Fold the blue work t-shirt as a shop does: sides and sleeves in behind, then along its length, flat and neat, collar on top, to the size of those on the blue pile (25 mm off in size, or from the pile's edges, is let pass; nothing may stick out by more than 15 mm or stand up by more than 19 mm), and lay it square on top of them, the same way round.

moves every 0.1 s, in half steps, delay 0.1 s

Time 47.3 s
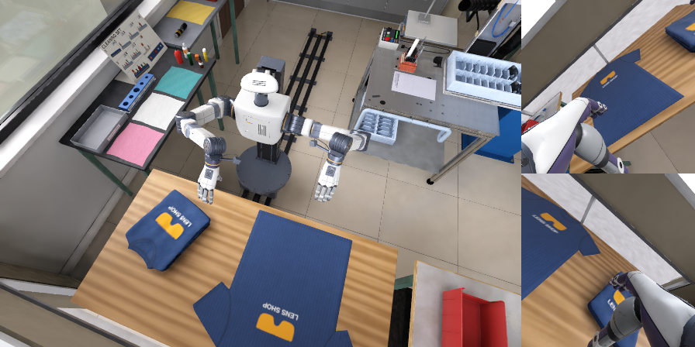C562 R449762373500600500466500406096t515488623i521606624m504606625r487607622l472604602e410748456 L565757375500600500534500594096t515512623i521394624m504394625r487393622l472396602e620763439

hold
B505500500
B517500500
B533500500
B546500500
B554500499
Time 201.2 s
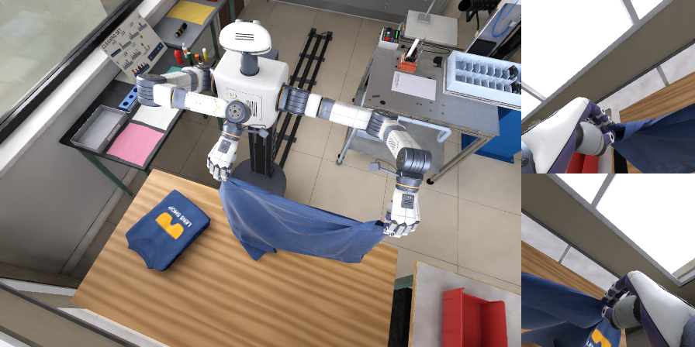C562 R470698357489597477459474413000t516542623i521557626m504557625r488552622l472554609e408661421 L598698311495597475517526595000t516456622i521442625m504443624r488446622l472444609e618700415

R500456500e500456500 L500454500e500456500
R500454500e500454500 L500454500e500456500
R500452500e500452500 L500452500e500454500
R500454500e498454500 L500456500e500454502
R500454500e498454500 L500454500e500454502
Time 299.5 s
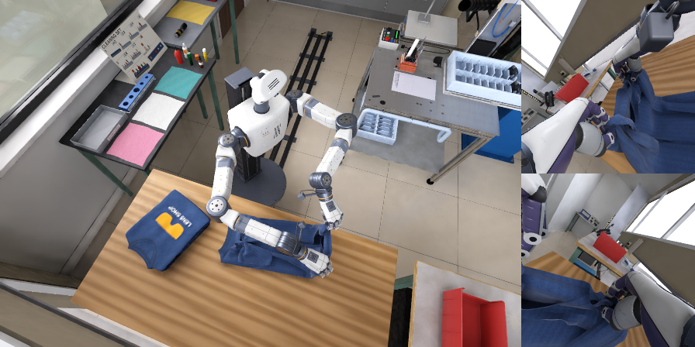C562 R564788297537591482582459460002t516542622i521559625m504559625r487555622l473557610e454766351 L573784340511597477460525588000t516456621i522441625m504442624r487445622l472443609e600744446

R449458508501502504500 L443452511496506499500
R446460506501502504500 L443454509496504499500
R448458506503502504500 L443456509498506498500
R446458506503504504500 L443454509498506498500
R447458508 L443452509496506499500e471468496
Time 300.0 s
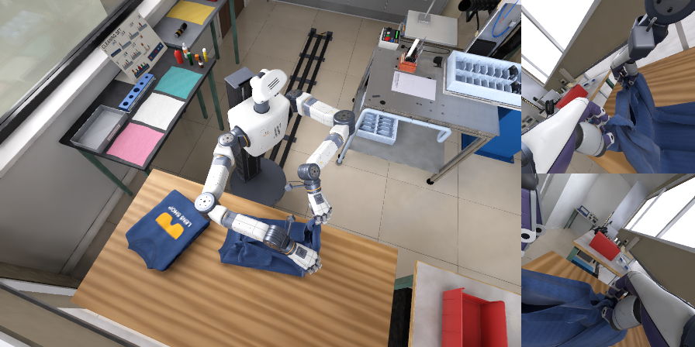C562 R551777299534593482582462457002t516542622i521559625m504559625r487555622l473557610e443761353 L559772343511596473465529589000t516456621i522441625m504442624r487445622l472443609e596737445

R447458508500502502500 L441454509496504499500
R449460508502502502500 L445456511496504499500
R455464507503504504500 L449460508496504499500
R460470506 L459466507498504498500
R468476505 L464474506498504500500
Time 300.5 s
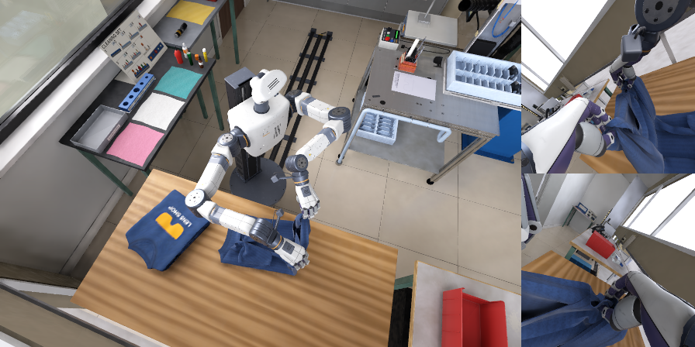C562 R538767301531593483581464454002t516542622i521559625m504559625r487555622l473557610e434758356 L545761345511595469469533589000t516456621i522441625m504442624r487445622l472443609e589730444

R474482502 L472478504498504500500
R482488503500500502500 L480484503
R490492502e494492503 L490490502
R496496501e496490503 L496496501
R498498500500502500500
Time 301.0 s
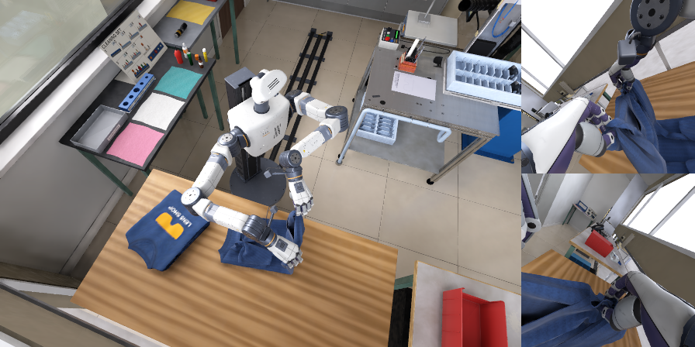C562 R532763302530594483582466454002t516542622i521559625m504559625r487555622l473557610e431757357 L538756346511594468471534590000t516456621i522441625m504442624r487445622l472443609e585728443

R500500500
hold
hold
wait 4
R504500501 L504500501 B500500499
R509500503500498500500 L509500503500498498500 B500500497
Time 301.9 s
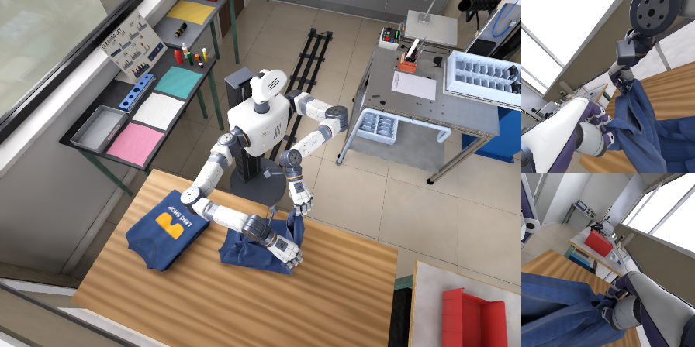C562 R532763302530594483581466453002t516542622i521559625m504559625r487555622l473557610e430756358 L538756346511594468471534590000t516456621i522441625m504442624r487445622l472443609e585728443

R515500504 L511500504 B500500494
R519500503500496500500 L513500506500496500500 B500500493
R523500504500496500500 L517500505 B500500491
R529498505500496500500 L521500507500496500500 B500500490
R533498507500496500500 L526500508500494500500 B500500488
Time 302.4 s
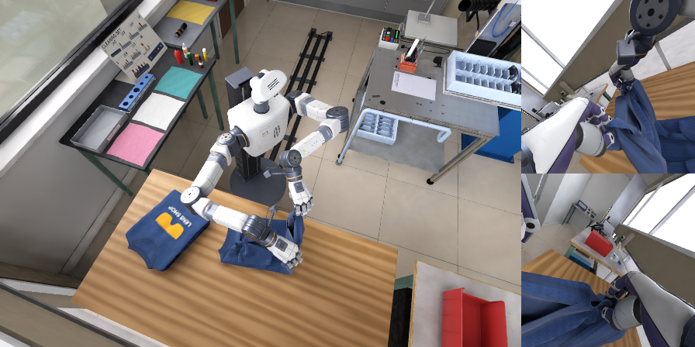C562 R531763302530594483581466453002t516542622i521559625m504559625r487555622l473557610e431756358 L538756346511594468472534590000t516456621i522441625m504442624r487445622l472443609e586727442

R538500508500494500500 L528500510500494500500e514492514 B500500486
R540500510500492500500 L530500511500494500500 B500500484
R544500511500492500500 L534498513500492500500 B500500483
R548500511500492500500 L536500512500492500500 B500500482
R553500512500492500500 L541500514500492500500 B500500481
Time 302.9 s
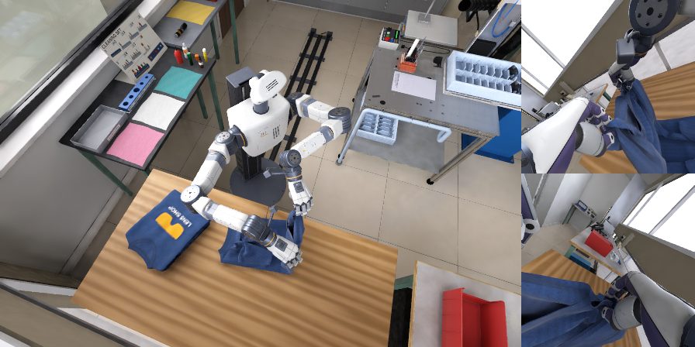C562 R531763302529594483582466453002t516542622i521559625m504559625r487555622l473557610e431755359 L538756346511594468471534589000t516456621i522441625m504442624r487445622l472443609e588727440

R554500512500492500500 L541500514500492500500 B500500480
R556500511500492500500 L543500515500490500500 B500500479
R561500513500492500500e541492491 L545500515500490500500 B500500478
R561500515500490498500e541488491 L547500517500490500500 B500500477
R563498516498490500500e545492491 L547498517500490500500 B500500476
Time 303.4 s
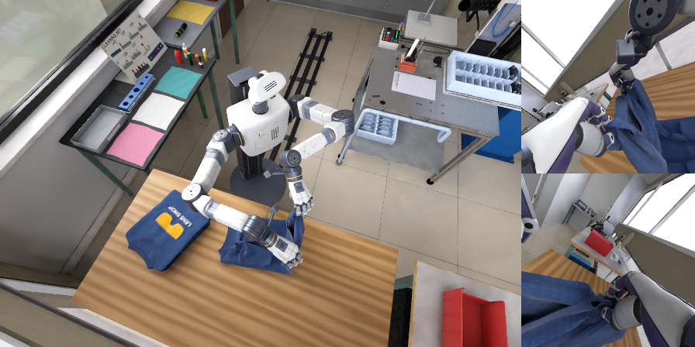C562 R532763302529594483581466453002t516542622i521559625m504559625r487555622l473557610e432754361 L538756346511594468471534589000t516456621i522441625m504442624r487445622l472443609e591727437

R563498516500490500500e547496491 L548498519500490500500 B500500476
R567500516500490500500 L550500518500490500500 B500500476
R567500514500490500500 L550500518502490500500e528494524 B500500475
R567500514500490500500 L549500516502490500500e526494524 B500500475
R563500516500490498500 L549498516500490500500e528496524 B500500476
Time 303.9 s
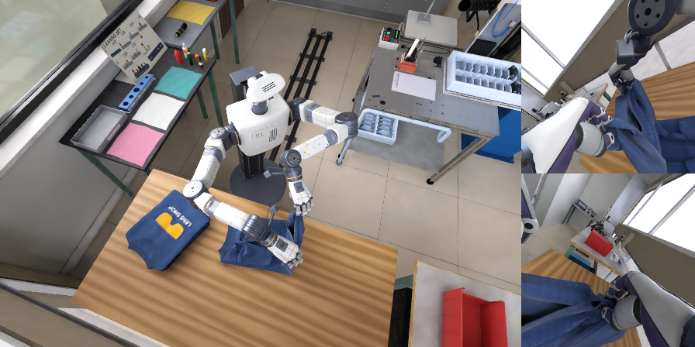C562 R532763302529594483581466453002t516542622i521559625m504559625r487555622l473557610e433752364 L538755346511594468471534590000t516456621i522441625m504442624r487445622l472443609e594726432

R563500516500490498500 L549500516500490500500 B500500476
R565500514498490500500 L549500516500490500500 B500500476
R563500514500490500500 L547500517500490500500 B500500477
R561500515500490500500 L545500517500490500500 B500500477
R559500513500490500500 L543500515500490500500 B500500478
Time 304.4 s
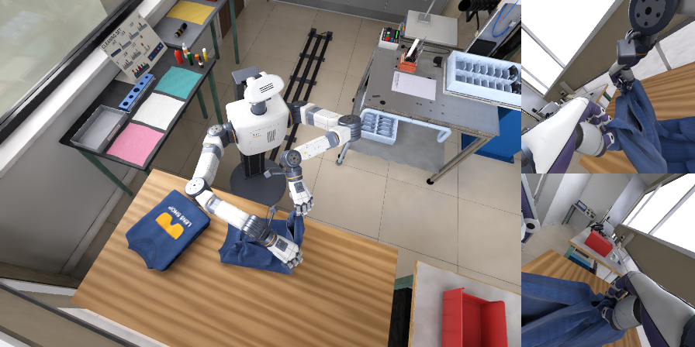C562 R532763302530594483581466453002t516542622i521559625m504559625r487555622l473557610e435752367 L538756346511594468471534589000t516456621i522441625m504442624r487445622l472443609e596726429

R554500512500492500500e544492497 L541500514500492500500 B500500479
R553500512500492500500 L541500514500492500500 B500500480
R551498512500492500500 L539500514500492500500e522494521 B500500481
R546500511500492500500 L534500513500492500500 B500500483
R544500509500494500500 L532500511502494500500 B500500484
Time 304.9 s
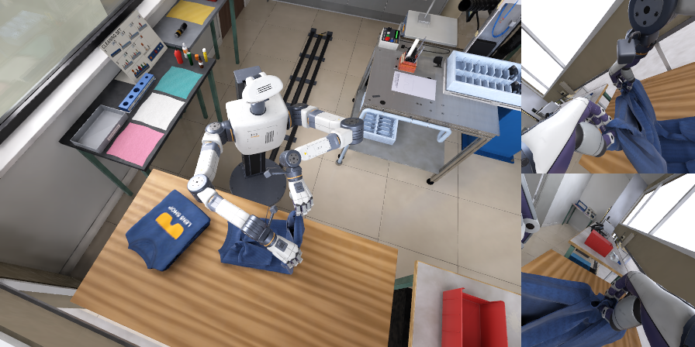C562 R532763302530594483582466453002t516542622i521559625m504559625r487555622l473557610e437751370 L538756346511594467471534589000t516456621i522441625m504442624r487445622l472443609e598727426

R540500508500494500500 L530500509502494500500 B500500486
R535500507498494500500 L526500510500494500500 B500500487
R530500507 L524500508 B500500489
R525498506500496500500 L519500507500496500500 B500500490
R521498505 L515498506500496500500 B500500492
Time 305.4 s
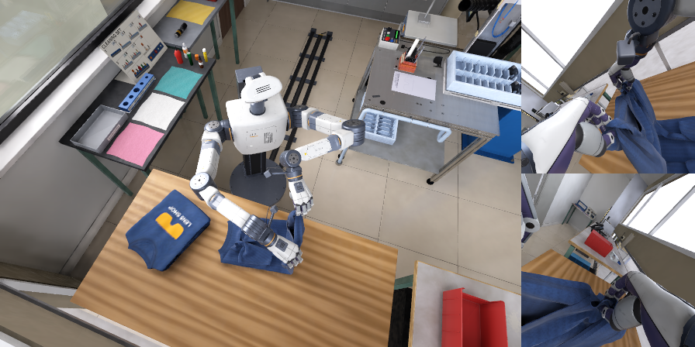C562 R532763302530594483581466453002t516542622i521559625m504559625r487555622l473557610e439751372 L538756346511594468472534590000t516456621i522441625m504442624r487445622l472443609e600727424

R517500503500498500500 L513500504 B500500494
R511500502 L509500503 B500500496
R506500501500498500500 L504500501 B500500497
L502500502500498500500
hold
